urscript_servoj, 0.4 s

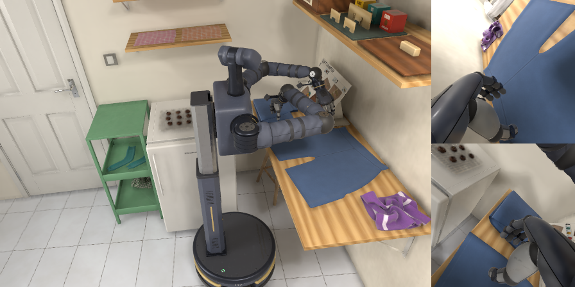R joints 90 -7 -90 101 83 -54 11, 285 236 158, 0 0 -100, -17 99 0, 59, tips 15 10 124, 21 84 126, 4 84 125, -12 85 122, -26 84 111. L joints 81 59 -78 99 104 -61 -47, 545 215 154, 17 3 -98, -19 98 0, 60, tips 15 -9 124, 21 -84 126, 4 -84 125, -12 -85 122, -26 -84 111. Torso joints 740. Base. Camera -54 -1277 1103, 0 81 -59, 100 -5 -7
servoj([1.5699, -0.1208, -1.5625, 1.7706, 1.4558, -0.9398, 0.1861]) # right
rq_move(97) # right
set_thumb([0.015, 0.010, 0.124]) # right
set_index([0.021, 0.084, 0.126]) # right
set_middle([0.004, 0.084, 0.125]) # right
set_ring([-0.012, 0.085, 0.122]) # right
set_little([-0.026, 0.084, 0.111]) # right
servoj([1.4071, 1.0245, -1.3578, 1.7333, 1.8180, -1.0647, -0.8164]) # left
rq_move(96) # left
set_thumb([0.015, -0.009, 0.124]) # left
set_index([0.021, -0.084, 0.126]) # left
set_middle([0.004, -0.084, 0.125]) # left
set_ring([-0.012, -0.085, 0.122]) # left
set_little([-0.026, -0.084, 0.111]) # left
set_torso([0.740])
set_base([0.000, 0.000, 0.0000])

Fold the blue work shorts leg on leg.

servoj([1.5316, -0.1396, -1.6053, 1.7609, 1.4021, -0.9117, 0.2029]) # right
set_little([-0.027, 0.087, 0.109]) # right
servoj([1.4042, 1.0563, -1.3894, 1.8441, 1.5823, -0.9202, -0.3837]) # left
rq_move(95) # left
set_little([-0.027, -0.087, 0.109]) # left
set_base([0.000, 0.000, 0.0003])
